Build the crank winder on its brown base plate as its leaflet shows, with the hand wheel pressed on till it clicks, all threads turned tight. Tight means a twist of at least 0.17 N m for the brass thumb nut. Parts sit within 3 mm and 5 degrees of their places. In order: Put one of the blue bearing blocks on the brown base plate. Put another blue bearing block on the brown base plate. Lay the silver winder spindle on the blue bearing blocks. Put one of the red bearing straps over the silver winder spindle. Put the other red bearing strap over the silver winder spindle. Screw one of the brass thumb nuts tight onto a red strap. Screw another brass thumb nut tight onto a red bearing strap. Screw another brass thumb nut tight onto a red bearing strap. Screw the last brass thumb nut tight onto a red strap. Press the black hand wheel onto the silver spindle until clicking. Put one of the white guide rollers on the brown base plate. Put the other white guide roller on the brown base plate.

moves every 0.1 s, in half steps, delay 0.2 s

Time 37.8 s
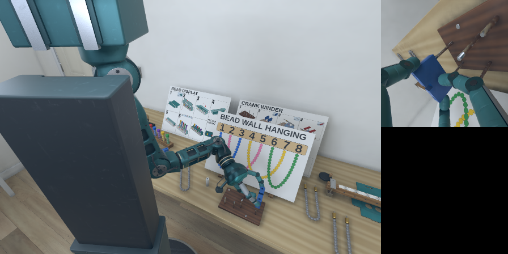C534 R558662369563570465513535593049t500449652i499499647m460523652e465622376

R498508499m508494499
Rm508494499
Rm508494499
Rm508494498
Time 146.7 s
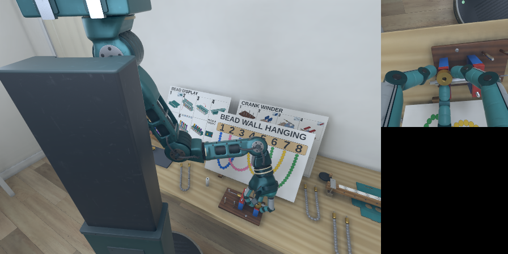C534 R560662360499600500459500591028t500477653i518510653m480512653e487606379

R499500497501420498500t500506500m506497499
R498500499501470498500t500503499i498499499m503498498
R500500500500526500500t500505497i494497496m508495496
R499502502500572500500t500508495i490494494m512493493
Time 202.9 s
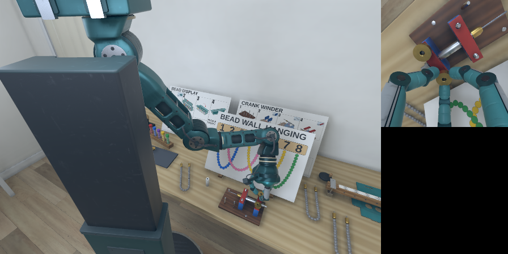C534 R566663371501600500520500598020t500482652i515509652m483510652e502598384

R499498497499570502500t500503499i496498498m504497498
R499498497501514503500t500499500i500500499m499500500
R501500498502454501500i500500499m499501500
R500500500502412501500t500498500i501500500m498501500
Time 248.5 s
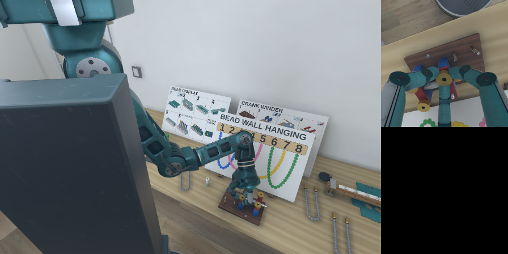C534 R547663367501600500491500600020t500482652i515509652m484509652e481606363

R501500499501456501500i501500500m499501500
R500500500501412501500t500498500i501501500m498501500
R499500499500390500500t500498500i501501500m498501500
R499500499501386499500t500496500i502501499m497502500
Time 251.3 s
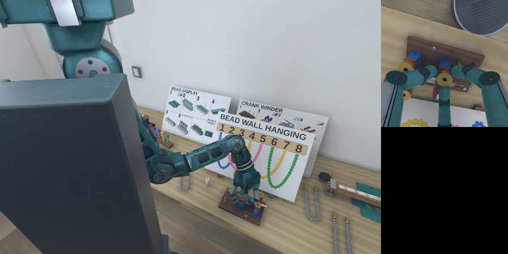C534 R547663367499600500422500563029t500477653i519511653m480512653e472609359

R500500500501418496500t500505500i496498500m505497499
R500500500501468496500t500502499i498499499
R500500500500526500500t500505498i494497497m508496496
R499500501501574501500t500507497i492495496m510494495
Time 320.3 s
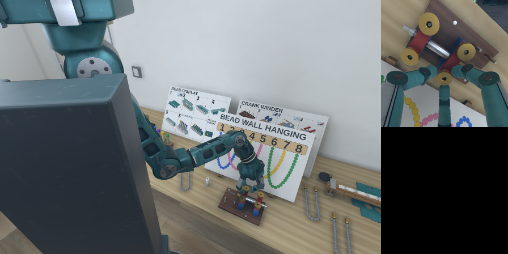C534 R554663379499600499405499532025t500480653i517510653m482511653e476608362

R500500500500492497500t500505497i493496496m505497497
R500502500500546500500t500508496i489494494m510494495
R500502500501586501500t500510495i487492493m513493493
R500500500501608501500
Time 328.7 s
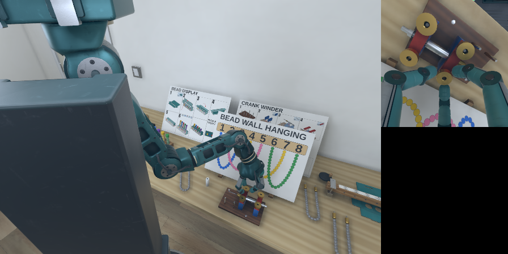C534 R554663379499600500410499545028t500477652i519511652m481511652e477608363

R501500499500480497500t500505500m501500500
R499502499500538500500t500505500i499499499
R497502500501582501500t500501499i496498498m505497498
R497502500501606501500t500504497i492495496m510495496
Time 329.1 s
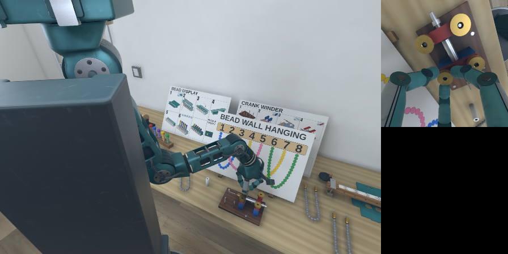C534 R554663378501600499400501499022t500482653i517510653m483510653e473609359

R499502501500614500500t500508495i487493494m513493493
R500500500499616501500t500509496m512493494
R500500500499616501500
R500500500499614501500
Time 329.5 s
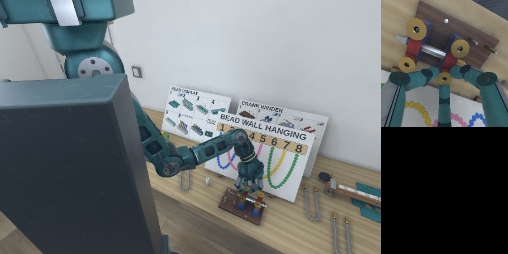C534 R554663379500600500426500568020t500482652i516509652m484509652e478607364

R500500500500614500500i489494495m511494495
R500500500500580500500t500504499i495497498m505497498
R500500500499526501500t500499500i500500501m499500500
R500500500499468501500i501500500
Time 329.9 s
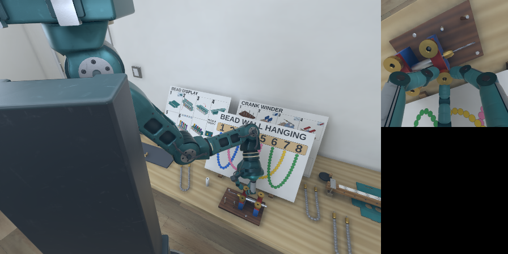C534 R554663378500600500499500600020t500482652i516509653m484509653e491600370

R500500500500420500500t500498500i501501500m499501500
R500500500501392499500t500498500i501501499m498501500
R500500500501384499500t500497499i503501499m497502499
R499500499500384500500t500497500m497502500
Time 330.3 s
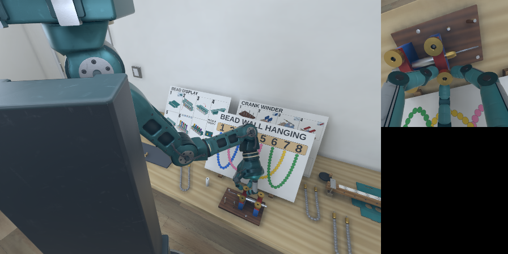C534 R554663379499600500467500595024t500480652i518510653m483510653e490601370

R499500499499384499500t500500501i499500500m501500500
R500500500501386499500t500504500i496498500m504498500
R500500500501388499500t500505500
R501498499503420497500t500506500i495497500m505497500
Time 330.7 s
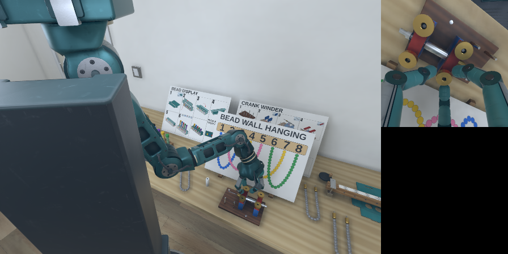C534 R554663379499600499408500539028t500477653i519511653m481511653e477607363

R501498499503470497500t500501500i499500500m504497500
R500500500500526500500t500502499i496498498m504498498
R500502500499574501500t500505497i492495495m509495495
R500500500500602500500t500509496i489494494m511494493
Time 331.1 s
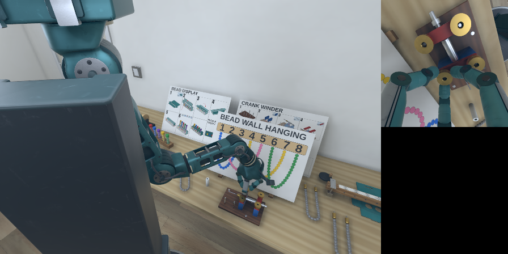C534 R554663378500600500400500498022t500481653i517510653m483510654e473609359

R500500500500612500500t500509496i489494495m511494494
R501500499500614500500
R501498499500616500500
R500498500500616500500
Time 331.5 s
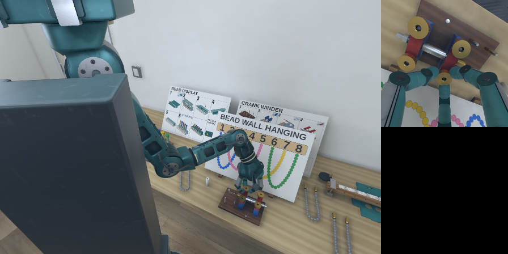C534 R554663379499600500423500564020t500481652i516509652m485509652e478607363

R501498501499616501500
R501498499499594501500
R501498499499550501500
hold
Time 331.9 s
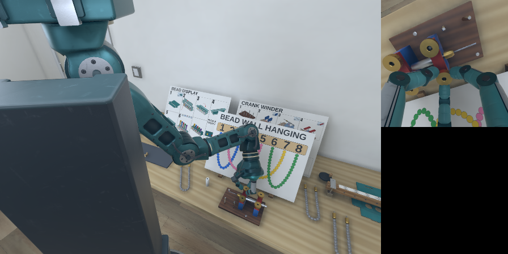C534 R554663379500600500486500599020t500481652i516509652m484509652e491600370

R500498500500502500500
hold
hold
R500498500500490500500t500505498i494497497m506497497
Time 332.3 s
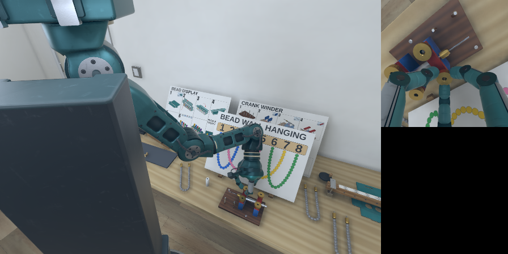C534 R554663379499600500509501600020t500481652i516509652m484509652e495597371

R500498500500476500500t500501500i499500500m501500500
R500500500501440499500t500499500i501500500m499500500
R500500500501406499500t500498500i501501500m499501500
R499500499500388500500t500498500i501501500m498501500
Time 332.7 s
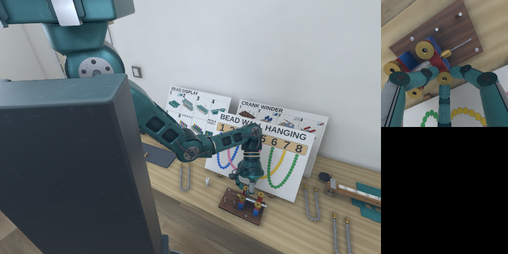C534 R554663379499600500496500600022t500481653i517510653m484509652e494598371

R499500499500384500500t500497500i502501500m497502500
R499500499500384500500i503501500
R499500499501386499500t500504500i496498500m503498500
R499500499501388499500t500506500i495497500
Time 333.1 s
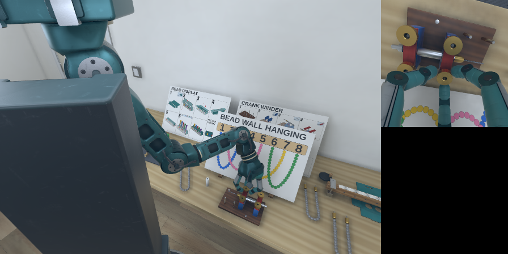C534 R554663379499600500433499574026t500478653i518511653m482510652e482605366

R499500499501396499500
R501500499500438497500t500502500i498499499m501499500
R501500499501492499500t500505497i494496496m505497497
R500502500500548500500t500508496i490494494m510494494
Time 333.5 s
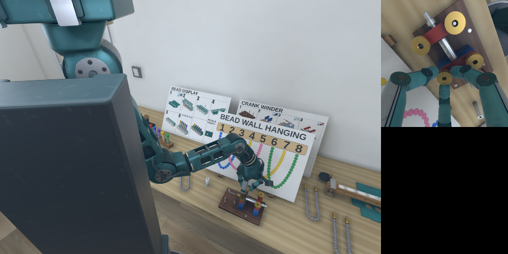C534 R554663379499600499400499503022t500481653i517510654m483510653e473609360

R499502501500586500500t500509495i487493493m513492493
R499500501500608500500i488494494
R500500500500614500500
R500500500499616501500
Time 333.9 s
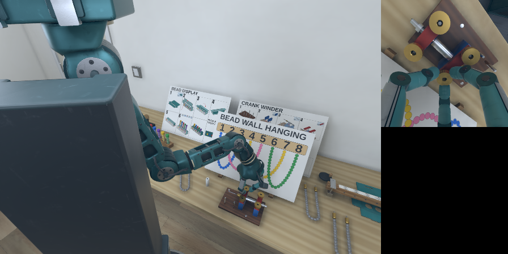C534 R554663378500600499403500526020t500482652i516509652m484509652e475609361

R501498501499618501500
R501498501499618501500
R501498501499614501500t500507497i490495495m510494495
R500498500499572501500t500503499i496498498m504498498
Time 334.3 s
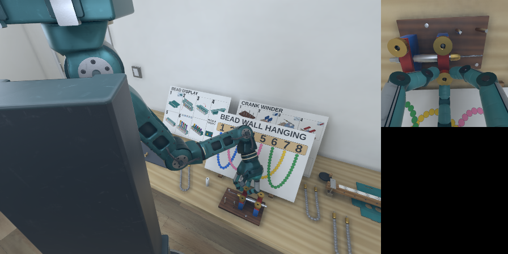C534 R554663378500600500464500593020t500482652i516509652m484509652e485603367

R500498500499516501500t500499500i501500500m499500500
R501500501500456500500m499501500
R500500500500412500500t500498500i501501500m498501500
R497500500500390500500t500498500i501501500m498501500
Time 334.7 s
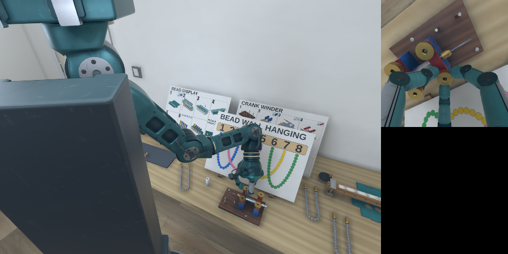C534 R554663378500600500499500600022t500481652i517510653m483510652e494598371

R499500499500386500500t500497499i502501499m497502500
R499500499500384500500
R499500499500384500500t500502500i498499500m501499500
R499500499501386499500i496498500m504498500
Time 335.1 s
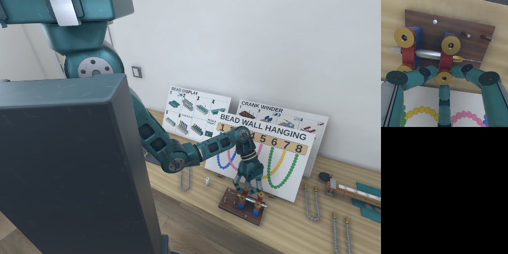C534 R554663379499600500429500570027t500478652i519511652m481511652e482605366

R500500497501392499500t500503501
R501500499501428499500t500504500i496497500m504498500
R501500499501480499500t500501500i499499500m501499500
R500502500500538500500t500504498i494497497m505497497
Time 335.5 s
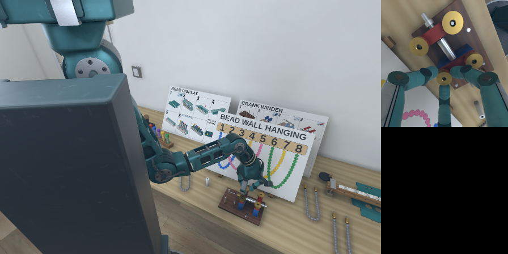C534 R554663378500600499400500499023t500480653i517510653m483510653e473609360

R499502501500582500500t500505497i492495495m509495495
R499500501500606500500t500506497
R501500501500614500500t500506497i491495496m509495496
R501500501500616500500t500507497i491495495m510494495
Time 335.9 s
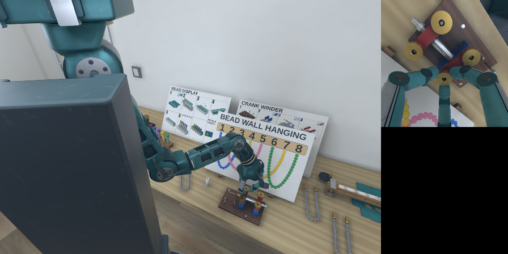C534 R554663378500600500405500532021t500481652i515509652m484509652e474609361

R501498501499616501500t500507497i490494495
R501498501499616501500
R501498501499616501500i491495495
R503498500499582501500t500503499i496497498m505497498
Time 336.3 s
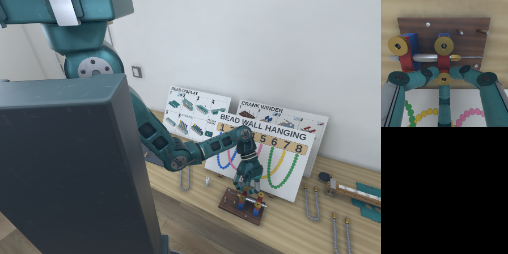C534 R554663378500600500459500591020t500481652i515509652m484509652e484604367

R501498499499528501500t500499500i500500501m499500500
R500498500499468501500i501500500
R500500500500420500500t500498500m498501500
R500500500500394500500t500498500i501501499m498501500
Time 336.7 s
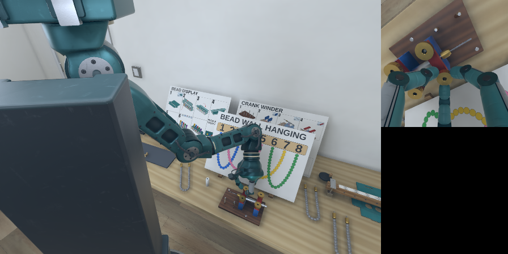C534 R554663378500600500503500600021t500481652i516509652m484510652e494598371

R499500499500386500500t500498500m497501500
R499500499500384500500i501501499
R499500499500384500500i501500500m500500501
R499500499501386499500t500504500i497498500m503498500
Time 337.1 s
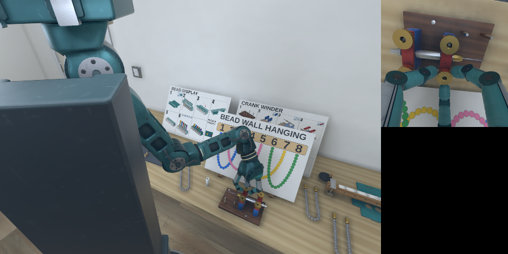C534 R554663379499600500432500573027t500478652i518510652m481511652e483605367

R499500499501388499500i497498501m504498500
R501500499501418499500m505497500
R501500499501470499500t500499500i501500500
R500500500500526500500t500502499i496498498m504498498
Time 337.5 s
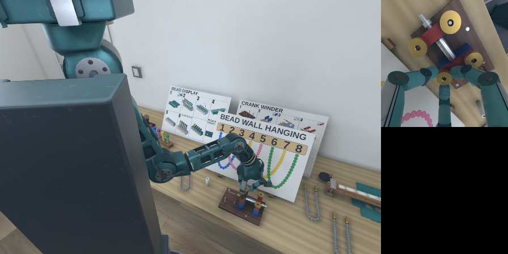C534 R554663378500600499400500501023t500480652i517510653m483510653e474609360

R499502499500574500500t500505498i492495496m508496496
R500502500500602500500t500507497i491495496m508495495
R501500501500612500500t500507497i491495496m509495495
R501500501499616501500t500508497m510494495
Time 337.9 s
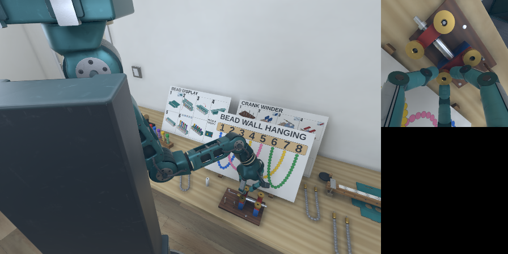C534 R554663378500600500404500528021t500481652i516509652m484509653e474609360

R501500501499616501500i490494495m511494495
R501500501500616500500
R501500501500616500500
R501500499499596501500
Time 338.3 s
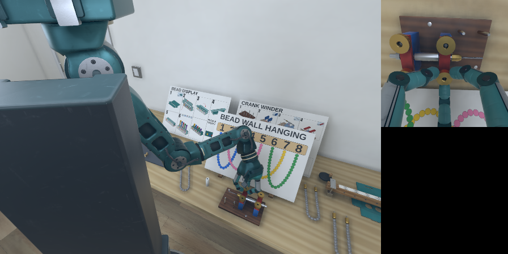C534 R554663378500600500456500590020t500482652i516509652m484509652e484604367

R501498499499550501500
hold
R500500500501502501500
hold
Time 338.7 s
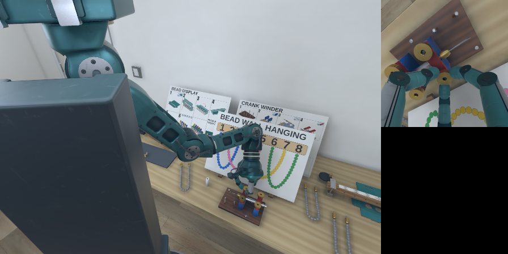C534 R554663378500600499508501600020t500482652i516509652m484509652e495597371

Rt500506498i491495496m509495496
R500500500500496500500t500503499i495497498m505497498
R500500500500488500500t500501500i499500500m501500500
R500500500500464500500t500499500i501500500m499500500
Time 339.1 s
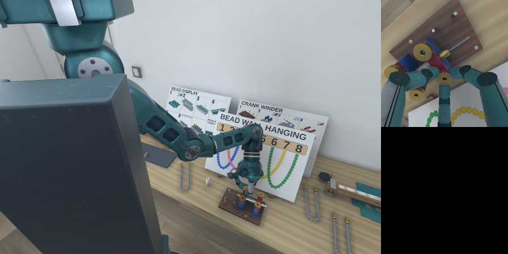C534 R554663378499600500509500600020t500482652i516509652m484509652e495597371

R500500500500424500500t500498500i501501500m499501500
R500502500500396500500t500498499i501501499m498501499
R499500499500386500500t500498499i502501499m497502499
R499500499501386499500t500498500
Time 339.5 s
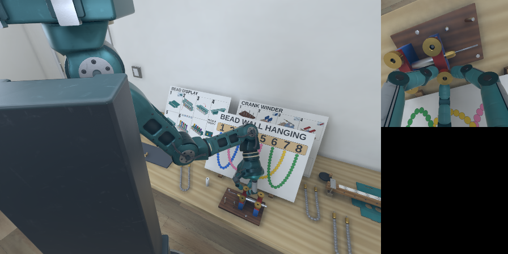C534 R554663379499600500481500598024t500480653i518510653m483510653e490600370

R499500499501384499500m498501500
R499500499501386499500t500503501i497498501m503498501
R500500500501388499500i497498501m503498501
R500500500501410499500t500505500m504498500
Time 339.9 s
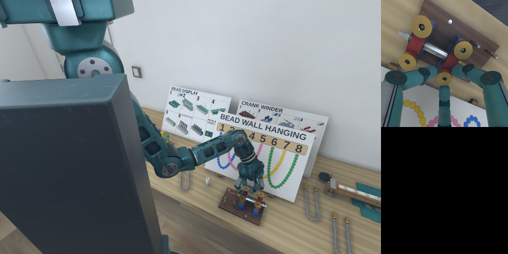C534 R554663378499600499410500543028t500478652i519511652m480511652e478607363

R500500500501460499500t500506500i495497500m505497500
R500500500500514500500t500502499i497498499m503498499
R499502501500564500500t500504497i493496496m507496496
R499502501500598500500t500507496i489494494m511494494
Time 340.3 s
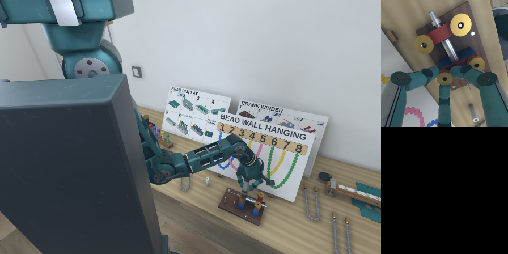C534 R554663378500600499400500497022t500482653i517510653m483510654e473609359

R500500500500612500500t500509496i489494494m512493494
R500500500500616500500
R500500500499616501500
R501500501499616501500
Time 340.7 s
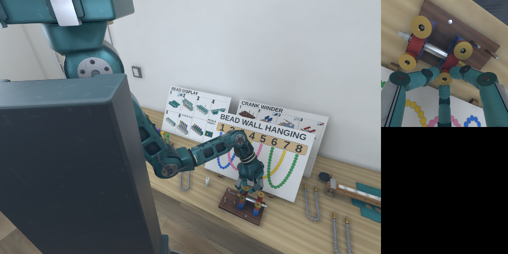C534 R554663378500600500421500561020t500482652i516509652m484509652e477607363

R501500501499616501500
R500498500499600501500t500505498i493496497m507496497
Rt500501499i498499499m502499499
R501500501499494501500t500499500i501500500m499500500
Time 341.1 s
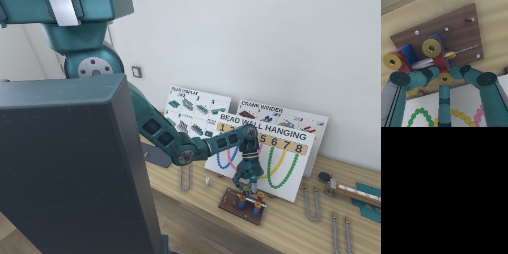C534 R554663378500600500491500600020t500482652i516509652m484509652e490600370

R500500500501436501500t500499500m499501500
R499500501501400501500t500498500i501501500m498501500
R497500500500386500500t500498500i501501500m497502500
R499500499501386499500t500497500i503501500m497502500
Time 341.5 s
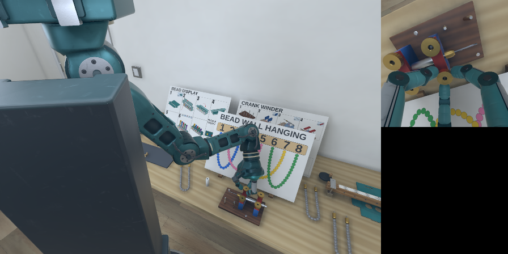C534 R554663379499600500485500599023t500480652i518510653m483510653e491600370

R499500499501384499500
R500500500500386497500t500504500i495497500m504498500
R499500499500388497500i495497500
R500500497501402499500t500505500i495497500
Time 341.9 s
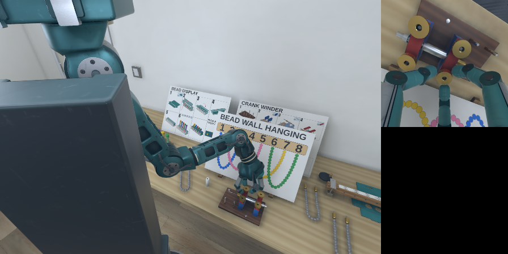C534 R554663379499600500411499546029t500477652i520511653m480512653e478607364

Rt500500499i499499499m505497500
R500500500500502500500t500503498i495497497m504498498
R500502500500556500500t500506497i491495495m509495495
R500502500500592500500t500507498i490494496
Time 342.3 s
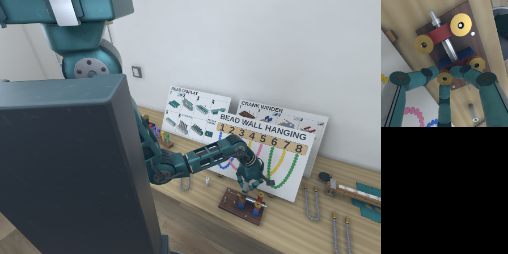C534 R554663378500600500400500496022t500480653i517510653m483510654e473609359

R500500500500610500500t500507498i491495496m509495495
R500500500499616501500t500507497i490494495m510494495
R501500501499616501500t500508496i489494494m511493494
R501500501499616501500i488493494m512493494
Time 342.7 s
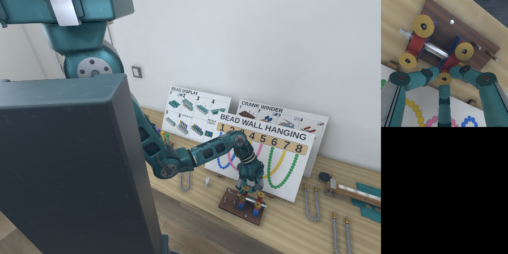C534 R554663378500600500418500557020t500482652i515509653m484509652e477608363

R501500501500616500500t500508497
R501498501500606500500t500506498i491495496m509495496
R500498500499562501500t500502500i497498499m503498499
R501498499499506501500t500500499i501500500m499500500
